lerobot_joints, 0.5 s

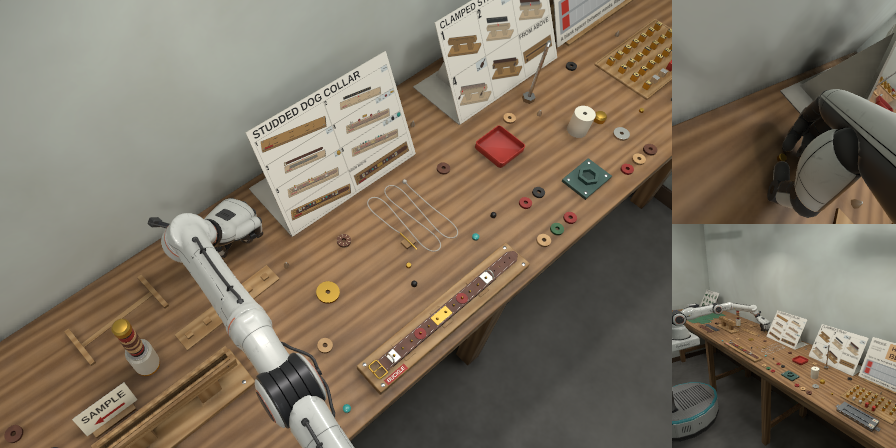R joints 8 76 27 -62 73 59, 884 -248 -2, 3 -7 -100, 30 -95 7, 7, tips 24 46 154, 25 87 157, 9 61 105, -14 57 94, -30 55 85. Torso joints 513. Base. Camera 113 120 1361, 39 -36 -85, -68 -73 0
{"j1.pos": 8.4, "j2.pos": 76.4, "j3.pos": 27.1, "j4.pos": -62.0, "j5.pos": 73.4, "j6.pos": 59.1, "grip.pos": 5, "thumb_x.pos": 24.0, "thumb_y.pos": 45.7, "thumb_z.pos": 154.3, "index_x.pos": 24.9, "index_y.pos": 87.2, "index_z.pos": 156.6, "middle_x.pos": 8.7, "middle_y.pos": 61.2, "middle_z.pos": 104.8, "ring_x.pos": -14.0, "ring_y.pos": 56.8, "ring_z.pos": 94.3, "little_x.pos": -30.0, "little_y.pos": 55.0, "little_z.pos": 84.8, "t1.pos": 512.5, "forward.pos": 0.0, "left.pos": 0.0, "turn_left.pos": 0.0}

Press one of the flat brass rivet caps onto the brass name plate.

{"j1.pos": 8.3, "j2.pos": 76.9, "j3.pos": 25.9, "j4.pos": -62.2, "j5.pos": 74.2, "j6.pos": 58.4, "grip.pos": 0, "thumb_x.pos": 24.6, "thumb_y.pos": 51.2, "thumb_z.pos": 154.8, "index_x.pos": 26.3, "index_y.pos": 77.4, "index_z.pos": 156.6, "middle_x.pos": 8.5, "middle_y.pos": 61.4, "middle_z.pos": 104.7, "ring_x.pos": -14.0, "ring_y.pos": 56.9, "ring_z.pos": 94.5, "little_x.pos": -30.0, "little_y.pos": 55.4, "little_z.pos": 84.4, "t1.pos": 512.5, "forward.pos": -0.1, "left.pos": 0.0, "turn_left.pos": 0.0}
